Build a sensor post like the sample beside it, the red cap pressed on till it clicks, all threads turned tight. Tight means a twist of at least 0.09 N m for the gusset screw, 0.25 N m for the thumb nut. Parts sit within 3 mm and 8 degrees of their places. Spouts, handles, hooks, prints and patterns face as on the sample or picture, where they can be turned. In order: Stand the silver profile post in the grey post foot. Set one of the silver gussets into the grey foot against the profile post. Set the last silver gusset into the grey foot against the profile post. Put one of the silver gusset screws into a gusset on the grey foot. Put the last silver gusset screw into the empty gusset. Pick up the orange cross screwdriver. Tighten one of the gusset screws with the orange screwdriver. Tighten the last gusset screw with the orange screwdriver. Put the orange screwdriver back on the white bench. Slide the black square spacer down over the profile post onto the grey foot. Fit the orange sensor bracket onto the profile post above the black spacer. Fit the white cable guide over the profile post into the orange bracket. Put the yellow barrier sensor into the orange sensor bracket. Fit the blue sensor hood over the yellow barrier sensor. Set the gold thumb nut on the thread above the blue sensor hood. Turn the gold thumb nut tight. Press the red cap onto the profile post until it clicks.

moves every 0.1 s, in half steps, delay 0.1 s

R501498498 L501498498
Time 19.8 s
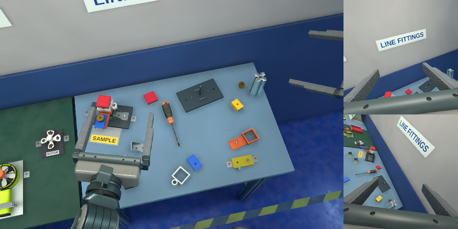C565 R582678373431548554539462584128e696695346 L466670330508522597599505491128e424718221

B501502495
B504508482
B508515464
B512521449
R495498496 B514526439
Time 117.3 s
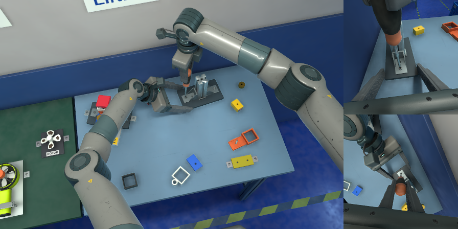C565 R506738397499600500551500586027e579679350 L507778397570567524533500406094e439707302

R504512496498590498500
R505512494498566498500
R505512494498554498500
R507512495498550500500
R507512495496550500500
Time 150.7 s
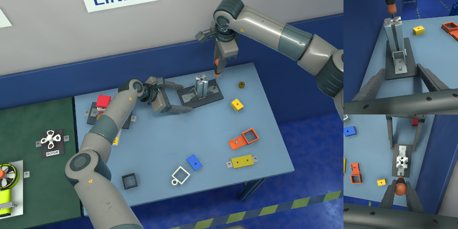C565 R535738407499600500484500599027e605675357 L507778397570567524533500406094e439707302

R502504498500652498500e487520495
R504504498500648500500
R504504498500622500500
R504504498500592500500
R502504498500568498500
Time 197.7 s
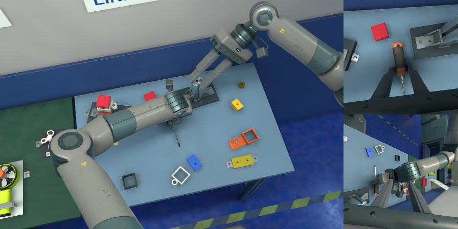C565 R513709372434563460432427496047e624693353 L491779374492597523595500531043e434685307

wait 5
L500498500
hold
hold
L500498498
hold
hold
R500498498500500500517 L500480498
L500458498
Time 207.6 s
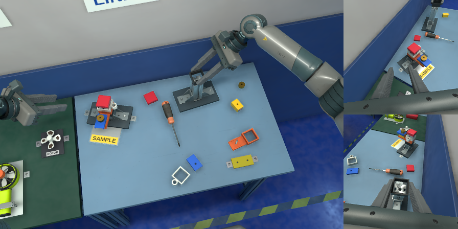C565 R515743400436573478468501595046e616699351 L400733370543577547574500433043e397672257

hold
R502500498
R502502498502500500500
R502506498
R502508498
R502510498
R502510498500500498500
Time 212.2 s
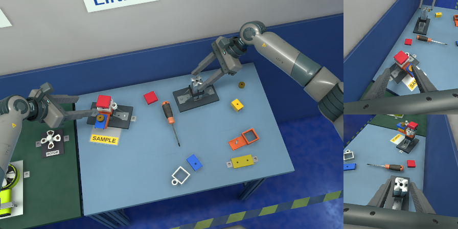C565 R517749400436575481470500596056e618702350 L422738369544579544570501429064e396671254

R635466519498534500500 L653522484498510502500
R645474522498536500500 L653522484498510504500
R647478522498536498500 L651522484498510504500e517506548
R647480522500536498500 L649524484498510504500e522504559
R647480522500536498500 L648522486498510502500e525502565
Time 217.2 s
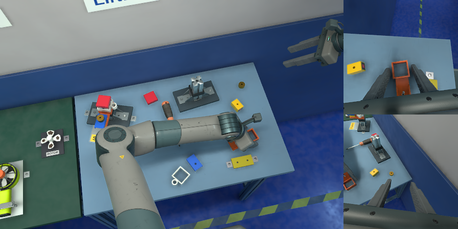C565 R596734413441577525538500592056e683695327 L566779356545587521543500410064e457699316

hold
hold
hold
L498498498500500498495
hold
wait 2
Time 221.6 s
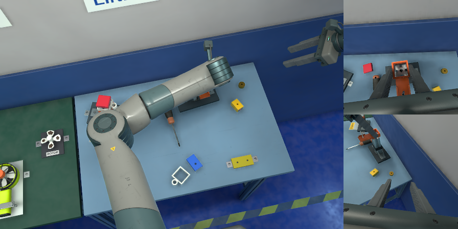C565 R596734413441577525538500592056e683695327 L516745401484587547595500532046e456685321

L498510496
L498510498
L498510498
L498510498
hold
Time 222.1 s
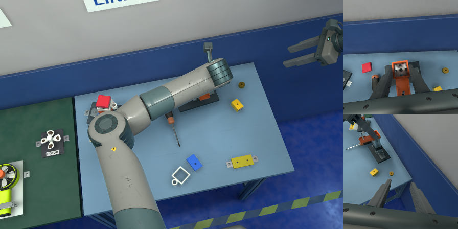C565 R596734413441577525538500592056e683695327 L516748400484587547595500532046e457686320

hold
hold
hold
L498514498
L498528498
L498542496
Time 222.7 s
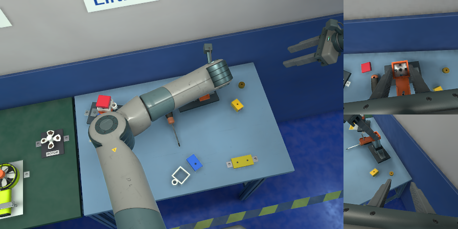C565 R596734413441577525538500592056e683695327 L516749401484587547595500532046e457687320

L498544498
L500544496500500498500
L500542496
L498534498
L498528498
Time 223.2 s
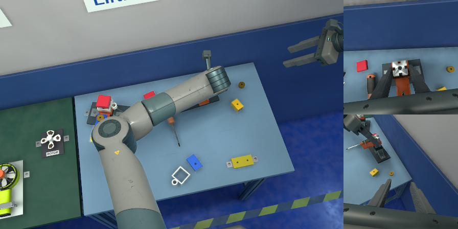C565 R596734413441577525538500592056e683695327 L516758400484587547595500532046e458692319

hold
hold
hold
L498500496500500500510
hold
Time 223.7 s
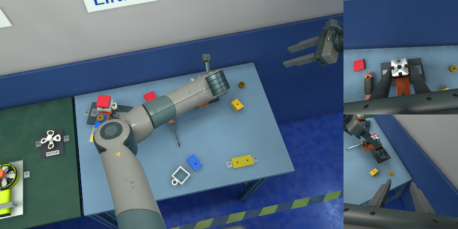C565 R596734413441577525538500592056e683695327 L516762400485587547595500532046e458694318

L498500498
hold
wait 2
L500478498498506500507
L500456496494512501500
L501424492490520503500
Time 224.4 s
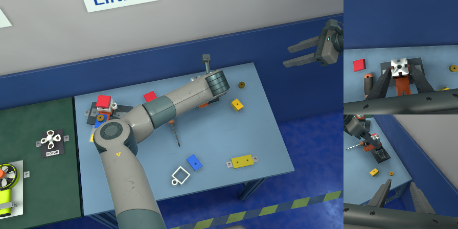C565 R596734413441577525538500592056e683695327 L516762400485587547595500531063e458694319

L500406484484528502500e481430512
L494414459481536504500
L487438432477542504500
L481478397477546504500
L475508377475546503500
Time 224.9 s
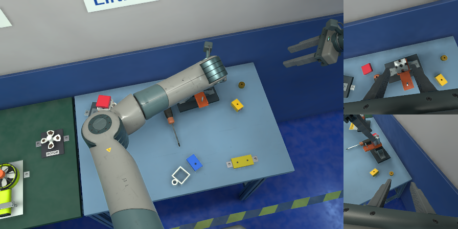C565 R596734413441577525538500592056e683695327 L516747396491591540599504512063e452683319

L473534360475544505500
L471546354475544505500
L472552350475544505500
L470554348475544503500e433516447
L468554348475544503500
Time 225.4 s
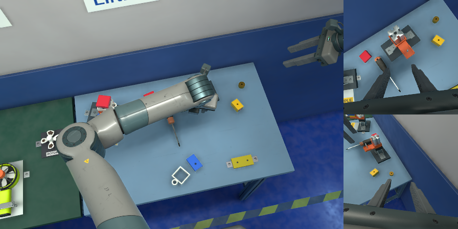C565 R596734413441577525538500592056e683695327 L511752370498596527598507480063e438684310

L468554346475542503500
L468554348475542503500
L468554348475544505500
L468552350475544505500
L469552356477542506500e464516458
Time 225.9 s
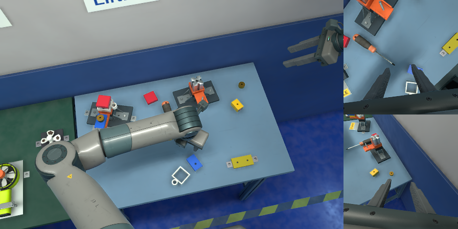C565 R596734413441577525538500592056e683695327 L505762341501599512587505451063e426687300

L476548389482532502500
L486542426488520501500
L494530461
L496518481
hold
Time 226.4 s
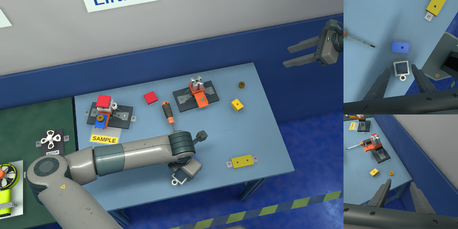C565 R596734413441577525538500592056e683695327 L501772320501600500575500434063e421691293

hold
hold
hold
L498512498
L498526498
L498536498
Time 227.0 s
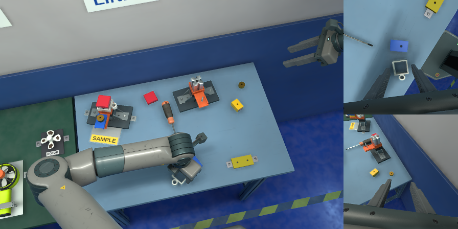C565 R596734413441577525538500592056e683695327 L501773320501600500575500434063e421692293

L498536498
L500526498
L500514498
hold
hold
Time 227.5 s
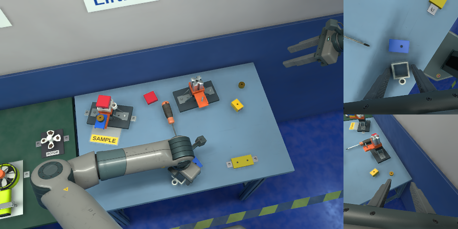C565 R596734413441577525538500592056e683695327 L501779319501600500575499434063e422695292

hold
hold
L498498498500500502478
hold
hold
hold
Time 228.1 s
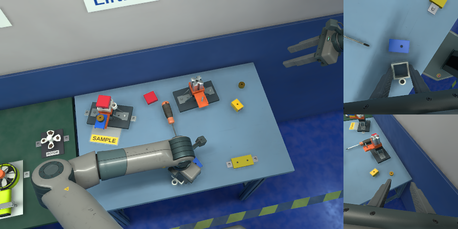C565 R596734413441577525538500592056e683695327 L500780320500600500575500434046e422695292

hold
L500498498500500500495
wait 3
L500488498502492498500
L500474498502484498500
L498456498500470500500
L498440498500460500500
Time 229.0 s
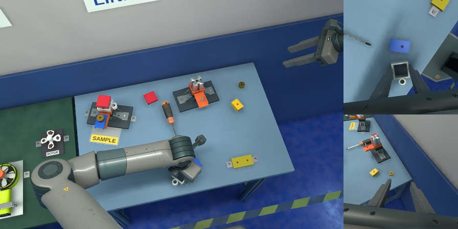C565 R596734413441577525538500592056e683695327 L501777320500600500578500438046e422695292

L500434504500454500500
L503436512500450500500e499472512
L505446529500450500500
L509456543498448500500
L510466553498450500500
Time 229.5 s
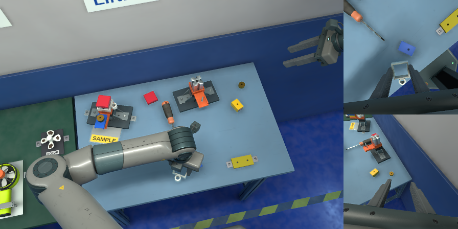C565 R596734413441577525538500592056e683695327 L501766322500600500594500466046e421691293

L511470562500450500500
L513472564502450500500
L513474566502448500500
L513474566502448500500
L513474568502448500500
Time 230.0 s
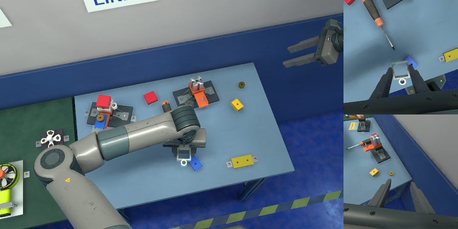C565 R596734413441577525538500592056e683695327 L504760335500600500600500501046e426689299

L513474566500450500500
L513474566500450500500
L513474566500450500500
L513474568502448500500
L513472566502448500500e537482534
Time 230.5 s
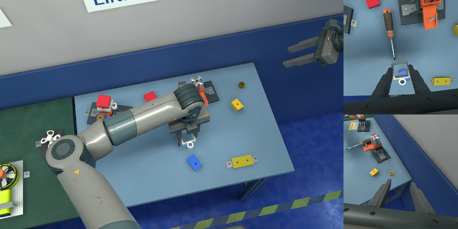C565 R596734413441577525538500592056e683695327 L507755349500600499594500535046e432688305

L511474566502448500500e537484532
L511472566502450500500
L511474568500450500500
L513472568500450500500
L513474566500448500500
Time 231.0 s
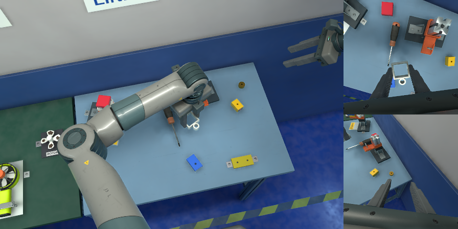C565 R596734413441577525539500592056e683695327 L509750363500600499575500566046e440685311

L513474566502448500500
L511474566502448500500
L511474566502450500500
L511474566502450500500
L513472566502450500500
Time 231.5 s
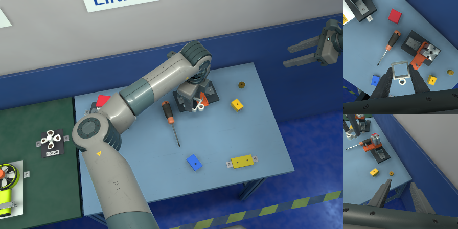C565 R596734413441577525538500592056e683695327 L512746376500600499548501588046e449683317

L513472566502450500500
L513474566502450500500
L511474566502448500500
L511474566502448500500
L511476564502448500500
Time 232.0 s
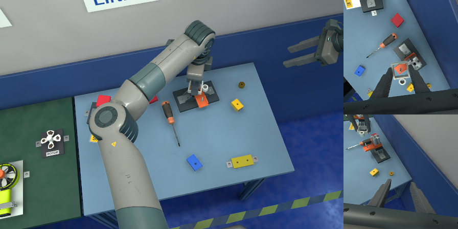C565 R596734413441577525539500592056e683695327 L514741390500600500514500599046e459679323

L510486555502450500500
L509502545502450500500
L505524529502450500500
L500538514502454500500
L500536504500468498500
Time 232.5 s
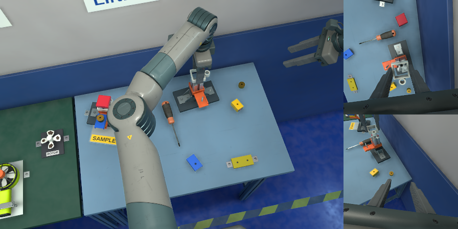C565 R596734413441577525538500592056e683695327 L517741400500600500479500598046e470677327

L498522498
L498510496
L498502496500498500500
hold
hold
hold
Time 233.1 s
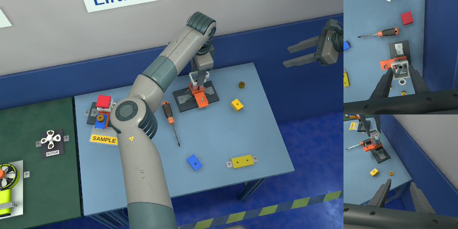C565 R596734413441577525538500592056e683695327 L517745400501600500469500595046e471680327

L498502498
L498506498
L498510496
L498512496
L498512498
L498512498
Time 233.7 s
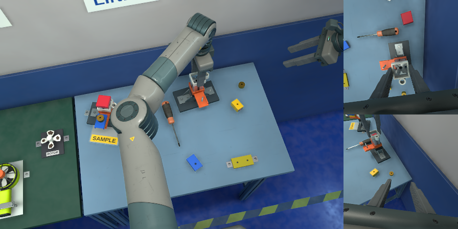C565 R596734413441577525538500592056e683695327 L517747400501600500469500595046e472680327

L498512498
L498512496
hold
hold
hold
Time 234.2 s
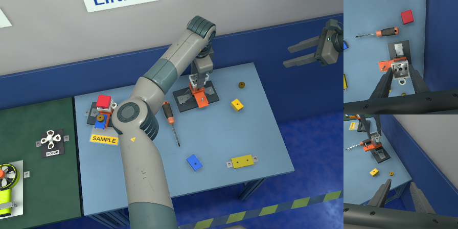C565 R596734413441577525538500592056e683695327 L517749400501600500469500595046e472682327

hold
L498512498500498502500
L498526498
L498538498
L498538496
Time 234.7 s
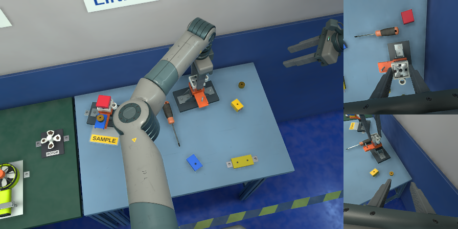C565 R596734413441577525538500592056e683695327 L516752400500600500468500595046e473683327

L498532496
L498524496
hold
L498508498
hold
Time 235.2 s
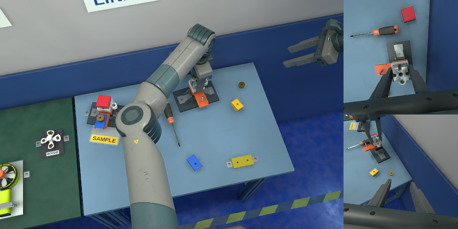C565 R596734413441577525538500592056e683695327 L516758400500600500468500595046e474686326

hold
hold
L498500498500500500510
hold
hold
hold
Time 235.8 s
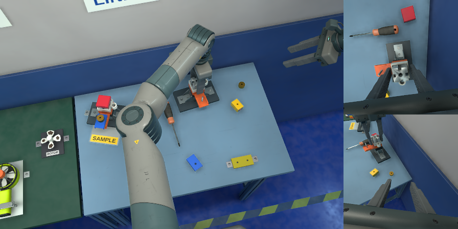C565 R596734414441577525538500592056e683695327 L516758401500600500468500595056e474686326

hold
hold
L498498496
hold
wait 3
R485508488500506498488 L498482498504508500500
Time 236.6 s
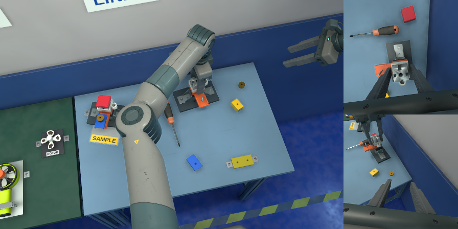C565 R596734413441577525538500592056e683695327 L516758400500600500468500595056e474686326

R468522478498512498500 L498466498506516503500
R445540466496522496500 L496442500510526505500
R427554454495528493500 L492428497511534507500
R415564449493534491500 L480426496513540507500
R411570444493536491500 L469432491513544509500
